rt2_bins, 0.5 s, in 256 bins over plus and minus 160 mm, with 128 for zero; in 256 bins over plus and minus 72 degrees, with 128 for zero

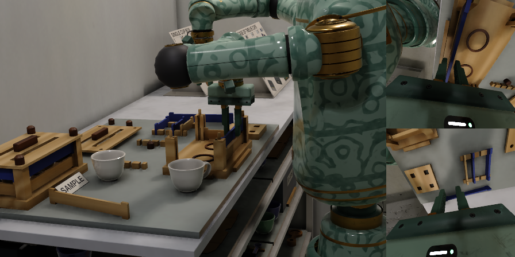R 416 -345 176, 0 1 -100, 98 -17 0, 25. L 309 -58 97, 0 -1 -100, 99 -17 0, 18. Base. Camera 165 1401 500, 16 -95 -26, -99 -15 -5

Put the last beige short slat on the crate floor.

0 173 123 69 128 128 128 214 139 171 170 128 128 128 197 128 128 128
